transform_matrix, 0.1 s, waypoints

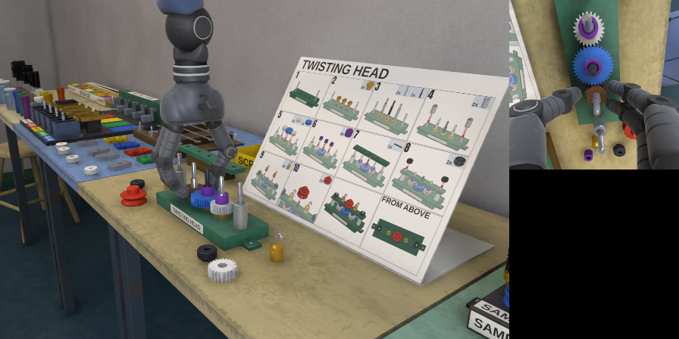R 602 73 55, 0 -1 -100, -100 4 0, 38, tips 0 -31 176, 15 29 178, -15 30 178. Base. Camera 316 -657 334, 46 83 -31, 88 -48 0
matrix: -0.040 -0.999 0.002 0.602 -0.999 0.040 -0.014 0.073 0.014 -0.003 -1.000 0.055; gripper: 0.038; thumb: 0.000 -0.031 0.176; index: 0.015 0.029 0.178; middle: -0.015 0.030 0.178
base: 0.000 0.000 0.000

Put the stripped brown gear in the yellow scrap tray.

matrix: -0.040 -0.999 0.002 0.602 -0.999 0.040 -0.014 0.073 0.014 -0.002 -1.000 0.055; gripper: 0.030; thumb: 0.000 -0.025 0.176; index: 0.015 0.024 0.178; middle: -0.015 0.024 0.178
base: 0.000 0.000 0.001
